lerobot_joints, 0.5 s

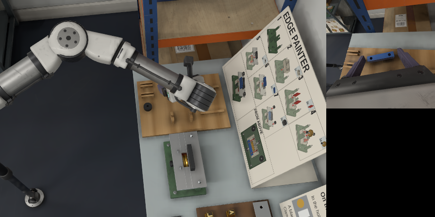R joints -34 102 116 71 -79 -104 45, 828 175 26, -16 70 -70, 98 21 -1, 92. Torso joints 590. Base. Camera 685 -466 1017, 8 49 -87, 99 -17 -1
{"j1.pos": -33.5, "j2.pos": 102.3, "j3.pos": 116.0, "j4.pos": 71.3, "j5.pos": -79.3, "j6.pos": -103.6, "j7.pos": 44.9, "grip.pos": 83, "t1.pos": 590.3, "forward.pos": 0.0, "left.pos": 0.0, "turn_left.pos": 0.0}

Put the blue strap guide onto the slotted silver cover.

{"j1.pos": -33.7, "j2.pos": 102.4, "j3.pos": 115.9, "j4.pos": 71.8, "j5.pos": -79.1, "j6.pos": -103.4, "j7.pos": 44.4, "grip.pos": 53, "t1.pos": 590.3, "forward.pos": -0.1, "left.pos": 0.0, "turn_left.pos": 0.0}
